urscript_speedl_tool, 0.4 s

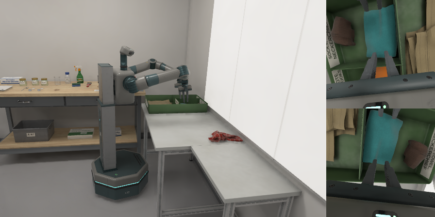R 262 644 2248, 13 98 13, 97 -16 17, 24. L 236 646 2388, 18 97 -15, -97 15 -18, 24. Base. Camera 1536, 1 31 95, 100 -4 0

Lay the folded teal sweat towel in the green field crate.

speedl(in_tool([-0.001, 0.001, -0.004, 0.00, 0.00, 0.00]), a=5) # right
rq_move(206) # right
speedl(in_tool([0.001, -0.001, -0.003, 0.00, 0.00, 0.00]), a=5) # left
rq_move(208) # left
set_base([0.000, 0.000, 0.000])
